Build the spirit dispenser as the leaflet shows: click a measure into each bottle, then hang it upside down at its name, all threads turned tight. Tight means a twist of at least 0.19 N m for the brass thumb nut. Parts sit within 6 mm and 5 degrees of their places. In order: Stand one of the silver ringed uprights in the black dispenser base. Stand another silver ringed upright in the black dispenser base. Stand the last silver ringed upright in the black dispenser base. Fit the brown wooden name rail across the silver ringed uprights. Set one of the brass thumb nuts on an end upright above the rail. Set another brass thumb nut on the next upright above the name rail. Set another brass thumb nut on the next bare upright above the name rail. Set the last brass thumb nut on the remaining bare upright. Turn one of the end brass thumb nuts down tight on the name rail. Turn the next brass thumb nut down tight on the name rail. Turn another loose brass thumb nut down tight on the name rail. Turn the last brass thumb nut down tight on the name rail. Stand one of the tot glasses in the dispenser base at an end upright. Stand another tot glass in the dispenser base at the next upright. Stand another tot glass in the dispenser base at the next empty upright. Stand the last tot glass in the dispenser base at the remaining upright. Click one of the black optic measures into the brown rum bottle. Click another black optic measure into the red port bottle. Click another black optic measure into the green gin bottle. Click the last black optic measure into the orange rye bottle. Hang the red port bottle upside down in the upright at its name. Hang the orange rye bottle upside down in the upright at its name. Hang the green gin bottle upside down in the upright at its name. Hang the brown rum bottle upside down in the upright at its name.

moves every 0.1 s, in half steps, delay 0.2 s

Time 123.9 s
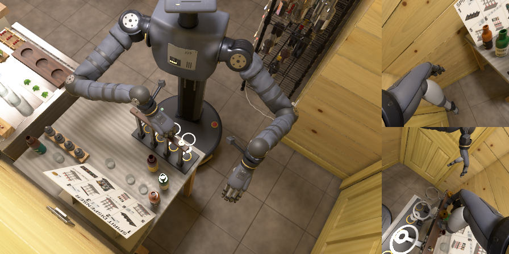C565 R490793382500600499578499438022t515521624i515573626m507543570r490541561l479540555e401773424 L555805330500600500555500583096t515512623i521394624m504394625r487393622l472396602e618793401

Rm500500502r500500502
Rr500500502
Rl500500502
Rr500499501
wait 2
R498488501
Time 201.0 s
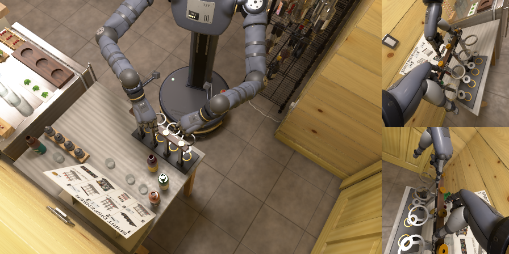C565 R473794393500600500550500413070t515488623i516601625m506543574r490540566l479539560e426769481 L512794385500600500598500521072t515512623i515394623m506456574r490460566l479461560e587783435

hold
hold
R498500501
hold
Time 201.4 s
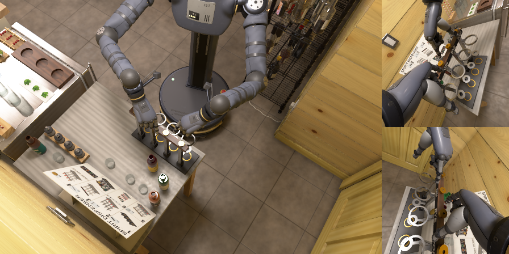C565 R474794393500600500550500413070t515488623i516601625m506543574r490540566l479539560e426769481 L513794385500600500598500521072t515512623i515394623m506456574r490460566l479461560e586783435

hold
R524500485 L478500514
R543500475 L457500525
R534500490 L466502510
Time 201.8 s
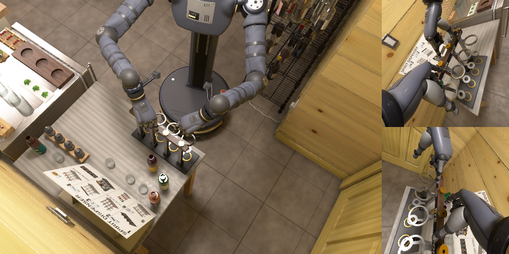C565 R474794393500600500550500413070t515488623i516601625m506543574r490540566l479539560e426769481 L512794386500600500598500521072t515512623i515394623m506456574r490460566l479461560e586783435

R513500513 L487500487
R502500525i501505498 L498498478
R501500528i503505499 L503500475
R509500525i504505499 L499504472i497495498
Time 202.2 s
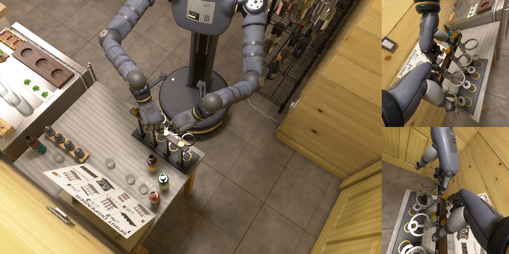C565 R479794392499600500549500413071t515488623i512603624m506543574r490540566l479539560e430769478 L506794387500600500598500520070t515512623i518398625m506456574r490460566l479461560e582783435

R518502521i505505499 L492504472i497494498
R521502510 L483504477i496494497
R522504500i500499500 L476504485i494494497
R523502502 L473506487
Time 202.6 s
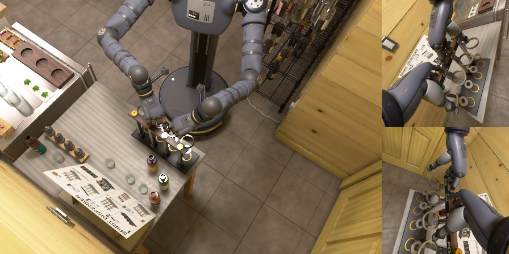C565 R482794397500600499550500413073t515488623i516607623m506543574r490540566l479539560e427770481 L505793383499600500598500519071t515512623i520397625m506456574r490460566l479461560e579780434

R517502508i499499500 L478506483i494492496
R490502521i499500500 L505504471i493493497
R460502526 L536504467i493495498
R440500484502500499500 L558502506i493500500
